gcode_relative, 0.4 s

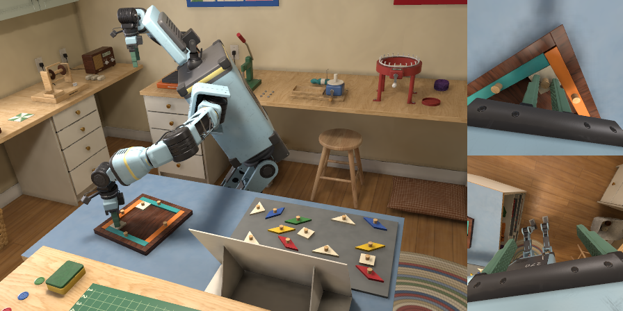R 390 -185 447, 0 0 -100, 0 -100 0, 110. L 480 507 35, 0 0 -100, 14 -99 0, 21. Base. Camera 110 1813 971, -6 -87 -48, -99 11 -8

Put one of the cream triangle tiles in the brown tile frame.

T2 G91 G1 X-34.7 Y7.6 Z32.9 A0.0 B0.0 C-1.0 S26.4
